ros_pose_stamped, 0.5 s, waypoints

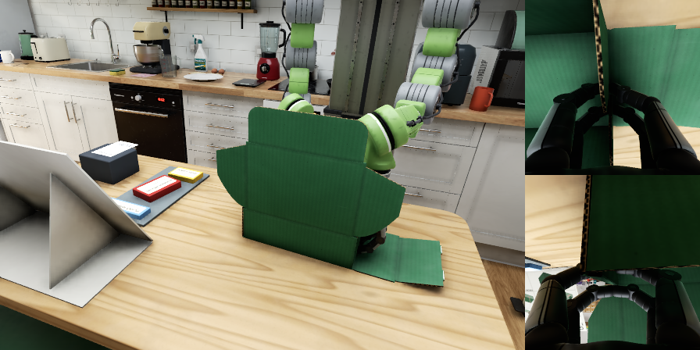R 544 -120 928, 76 -5 -65, 8 100 1, 5, tips 18 -11 129, 18 10 129, -18 5 128, -18 -5 129. L 538 123 878, 1 0 -100, 5 100 0, 0, tips 18 0 144, 18 -14 145, -18 -8 144, -18 6 143. Base. Camera 1143 163 1309, -82 -37 -44, -43 90 3
right_pose: {position: {x: 0.5441, y: -0.1200, z: 0.9277}, orientation: {x: 0.037, y: 0.908, z: -0.011, w: 0.418}}
right_gripper: {position: 0.0052}
right_thumb: {thumb_x: 0.0184, thumb_y: -0.0115, thumb_z: 0.1295}
right_index: {index_x: 0.0184, index_y: 0.0097, index_z: 0.1290}
right_middle: {middle_x: -0.0184, middle_y: 0.0055, middle_z: 0.1284}
right_ring: {ring_x: -0.0184, ring_y: -0.0048, ring_z: 0.1287}
left_pose: {position: {x: 0.5377, y: 0.1232, z: 0.8783}, orientation: {x: 0.023, y: 1.000, z: 0.000, w: 0.005}}
left_gripper: {position: 0.0000}
left_thumb: {thumb_x: 0.0185, thumb_y: -0.0003, thumb_z: 0.1436}
left_index: {index_x: 0.0184, index_y: -0.0140, index_z: 0.1454}
left_middle: {middle_x: -0.0184, middle_y: -0.0081, middle_z: 0.1438}
left_ring: {ring_x: -0.0184, ring_y: 0.0057, ring_z: 0.1429}
base: {forward: 0.0000, left: 0.0000, turn_left: 0.000}

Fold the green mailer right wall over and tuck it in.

right_pose: {position: {x: 0.5413, y: -0.1216, z: 0.9053}, orientation: {x: 0.042, y: 0.912, z: -0.012, w: 0.408}}
right_gripper: {position: 0.0000}
right_thumb: {thumb_x: 0.0182, thumb_y: -0.0036, thumb_z: 0.1264}
right_index: {index_x: 0.0184, index_y: -0.0033, index_z: 0.1241}
right_middle: {middle_x: -0.0184, middle_y: -0.0035, middle_z: 0.1244}
right_ring: {ring_x: -0.0184, ring_y: 0.0043, ring_z: 0.1238}
left_pose: {position: {x: 0.5378, y: 0.1232, z: 0.8767}, orientation: {x: 0.023, y: 1.000, z: 0.000, w: 0.003}}
left_thumb: {thumb_x: 0.0184, thumb_y: -0.0112, thumb_z: 0.1374}
left_index: {index_x: 0.0184, index_y: -0.0009, index_z: 0.1405}
left_middle: {middle_x: -0.0184, middle_y: 0.0049, middle_z: 0.1378}
left_ring: {ring_x: -0.0184, ring_y: -0.0089, ring_z: 0.1351}
base: {forward: 0.0000, left: -0.0001, turn_left: 0.000}
